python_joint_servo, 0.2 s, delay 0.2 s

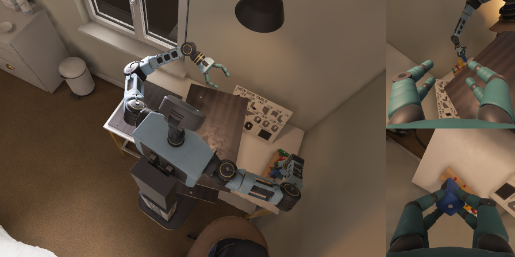R joints 89 80 -123 85 93 -54 -40, 403 -515 1020, 3 0 -100, 72 70 2, 15, tips 19 -16 129, 19 15 130, -19 18 130, -19 -19 130. L joints 65 44 -46 102 124 -63 14, 466 19 1418, -4 -95 -32, -84 20 -50, 62, tips 18 39 131, 19 -39 131, -19 -38 131, -19 39 131. Torso joints 939. Base. Camera -256 -200 2448, 37 16 -91, 56 -82 8
right.servo_j([1.550, 1.399, -2.149, 1.480, 1.620, -0.940, -0.701])
right.gripper.move(0.015)
right.move_thumb(0.019, -0.016, 0.129)
right.move_index(0.019, 0.015, 0.130)
right.move_middle(-0.019, 0.018, 0.130)
right.move_ring(-0.019, -0.019, 0.130)
left.servo_j([1.129, 0.769, -0.810, 1.788, 2.167, -1.103, 0.248])
left.gripper.move(0.062)
left.move_thumb(0.018, 0.039, 0.131)
left.move_index(0.019, -0.039, 0.131)
left.move_middle(-0.019, -0.038, 0.131)
left.move_ring(-0.019, 0.039, 0.131)
torso.move(0.939)
base.move(0.000, 0.000, 0.000)

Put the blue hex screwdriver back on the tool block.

right.servo_j([1.556, 1.407, -2.145, 1.486, 1.616, -0.949, -0.701])
right.gripper.move(0.000)
right.move_thumb(0.017, 0.016, 0.110)
right.move_index(0.021, -0.033, 0.084)
right.move_middle(-0.017, -0.032, 0.082)
right.move_ring(-0.017, 0.031, 0.084)
left.servo_j([1.128, 0.771, -0.809, 1.791, 2.167, -1.102, 0.249])
left.move_thumb(0.018, 0.040, 0.131)
left.move_middle(-0.019, -0.039, 0.131)
left.move_ring(-0.019, 0.040, 0.131)
